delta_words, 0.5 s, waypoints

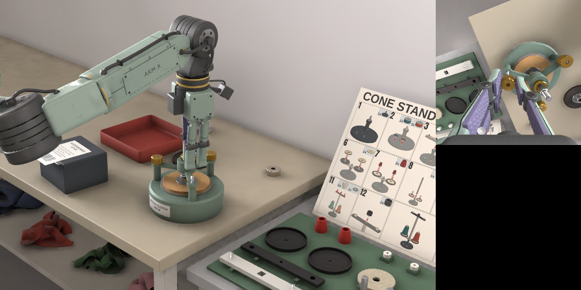R -38 621 1304, -1 100 0, -48 -1 88, 23. Base. Camera 1571, 1 42 91, 100 -2 0

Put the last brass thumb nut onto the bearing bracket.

R right 1 down 15 near 1 ccw 3 tipright 1 close 8 B499500500
